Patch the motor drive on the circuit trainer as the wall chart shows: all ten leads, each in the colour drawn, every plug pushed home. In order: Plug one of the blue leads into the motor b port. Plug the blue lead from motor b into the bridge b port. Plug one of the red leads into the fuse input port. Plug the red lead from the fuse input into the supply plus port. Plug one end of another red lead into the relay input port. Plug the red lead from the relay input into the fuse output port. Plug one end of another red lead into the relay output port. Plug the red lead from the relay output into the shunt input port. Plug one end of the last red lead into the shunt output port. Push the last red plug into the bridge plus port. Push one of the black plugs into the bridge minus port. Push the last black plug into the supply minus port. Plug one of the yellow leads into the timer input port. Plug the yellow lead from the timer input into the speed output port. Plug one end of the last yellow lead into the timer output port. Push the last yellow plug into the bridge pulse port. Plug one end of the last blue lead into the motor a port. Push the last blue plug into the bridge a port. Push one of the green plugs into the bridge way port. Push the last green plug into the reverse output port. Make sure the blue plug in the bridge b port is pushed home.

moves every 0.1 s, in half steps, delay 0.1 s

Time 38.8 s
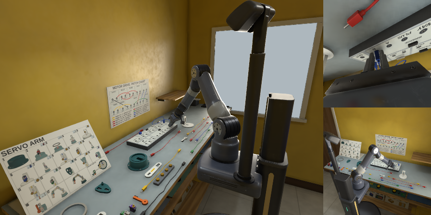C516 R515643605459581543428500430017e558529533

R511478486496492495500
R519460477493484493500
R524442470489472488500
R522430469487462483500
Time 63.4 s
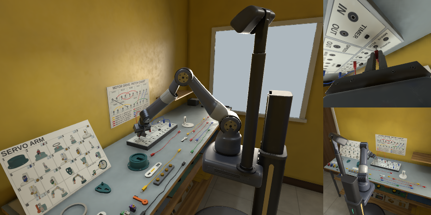C516 R456639552471579553412500452011e530531507

R503510499
R503514502
R503518502
R503514502
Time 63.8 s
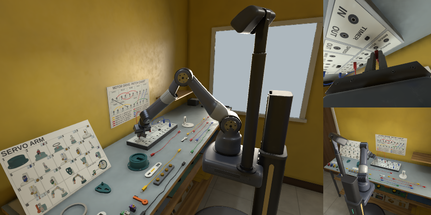C516 R456641552471579553412500452011e529532507

R503512502
R502516501
R502520501
R503522502
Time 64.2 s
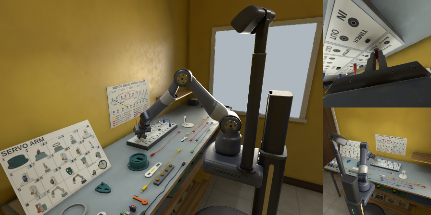C516 R456642552470579554412500452011e528533507

R503520502
R503524502
R503528502
R501500503498500499500
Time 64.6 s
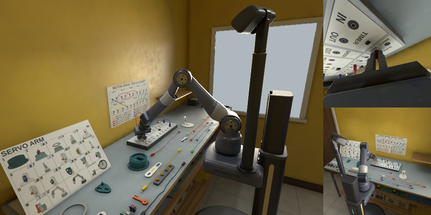C516 R456643552470578555412500452011e527534507

hold
R502500501
hold
hold
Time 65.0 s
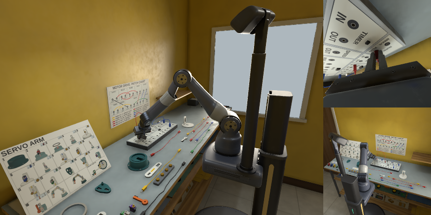C516 R456643552470579554412500452011e528533507

hold
R502500501498500499510
R503500502498500499506
hold
hold
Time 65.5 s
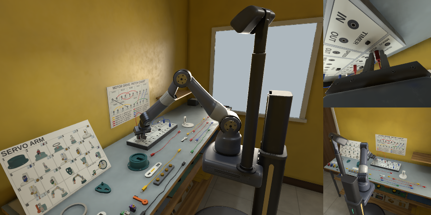C516 R456643552471579553412500452020e528533508

R503492495500500500513
R512476481
R521454466
R531434451
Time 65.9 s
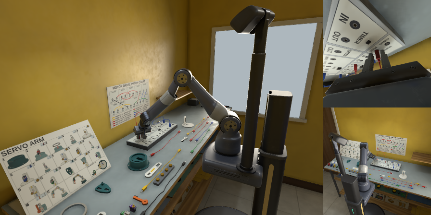C516 R458639549471579553412500452030e531529505

R538422439498502499500
R545416436493506496500
R546420439485512493500
R542442448470524488500
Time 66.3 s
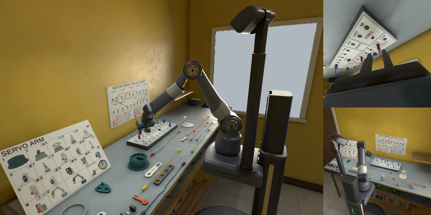C516 R466623536474581552411500455030e546518498

R537466457459534483500
R531490463453536485500
R529508469451536488500
R529522473450538490500
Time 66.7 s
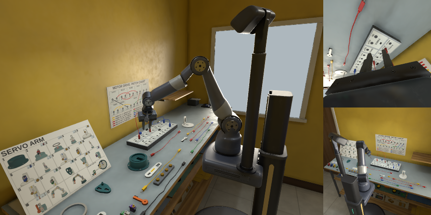C516 R473616527491594533403499474030e549516499

R525530475449538494500
R524532477451536500500
R524534480451536502500
R523534479452536505500
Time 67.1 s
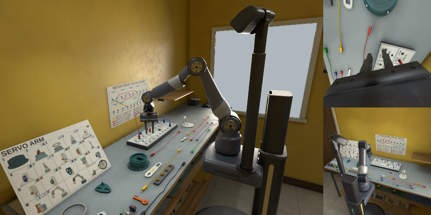C516 R479623522499600497400499503030e547518505

R522534481452536508500
R522536481452536512500
R519538481454536516500
R516538479455536519500
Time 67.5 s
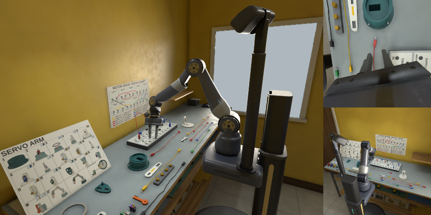C516 R484632516485590459406500534030e547520515

R512538481458534521500
R508536484463532521500
R504532486468528520500
R500528488478522517500
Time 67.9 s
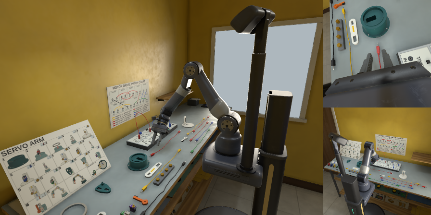C516 R486640512460571442418500557030e543526525

R498520492485516512500
R498510496
R501502498
hold
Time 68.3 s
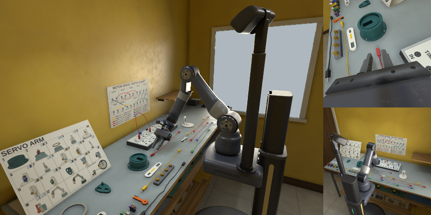C516 R485644511449562440424500565030e540530528

hold
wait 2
R501500498
hold
hold
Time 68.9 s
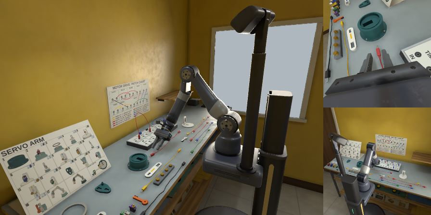C516 R485644510450562440423500564030e540530528

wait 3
R495510492500498500500
R489522484499496502500
R486524482499496502500
R487522483500496500500
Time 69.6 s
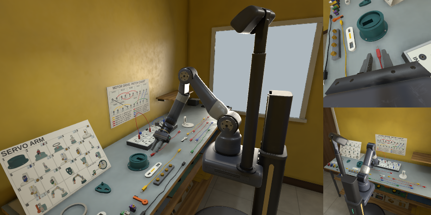C516 R484647508450562439422500563030e538532528

R491518487
R495514492
R499510497
R501508498500500500470
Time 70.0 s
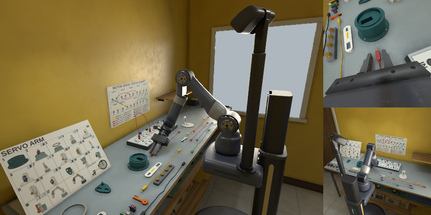C516 R481651506451562438421500562030e534535528

hold
hold
hold
hold
